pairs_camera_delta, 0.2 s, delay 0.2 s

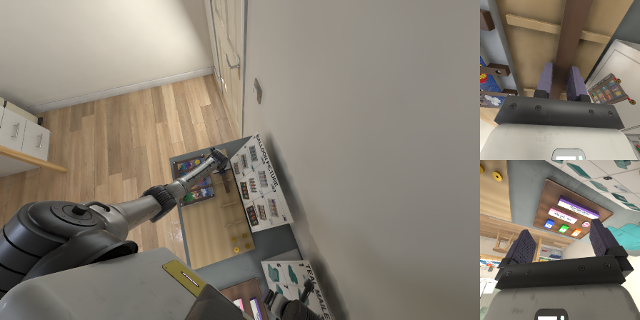R 128 488 581, -17 48 86, 79 59 -17, 94. L -102 60 991, 0 36 93, 96 -27 10, 27. Base. Camera 1796, 0 -36 -93

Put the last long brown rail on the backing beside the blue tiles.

L: position x=+0 y=+0 z=-1 grip=-27 | base forward=+0 left=+0 turn_left=+0.0
